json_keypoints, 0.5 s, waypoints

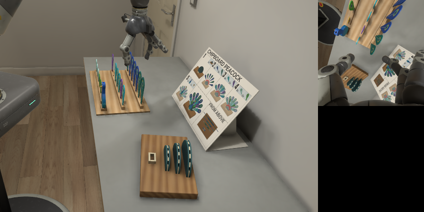R 406 484 249, 5 4 -100, 57 82 6, 80, tips 0 -60 176, 30 122 159, 0 43 178, -30 122 159. Base. Camera 672 -567 694, -12 84 -53, 97 21 11
{"arm": {"points": [400.2, 478.8, 368.5, 377.9, 442.7, 245.6, 435.0, 524.3, 251.8], "thumb": [0.0, -60.0, 176.2], "index": [30.3, 122.4, 159.2], "middle": [0.0, 43.1, 178.1], "ring": [-30.3, 122.4, 159.1]}, "base": [0.0, 0.0, 0.000]}

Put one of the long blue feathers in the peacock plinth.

{"arm": {"points": [379.7, 537.3, 344.6, 366.4, 525.1, 222.1, 413.9, 562.3, 228.3], "thumb": [0.0, -40.1, 176.2], "index": [30.3, 124.6, 157.5], "middle": [0.0, 20.5, 178.1], "ring": [-30.3, 124.6, 157.5]}}
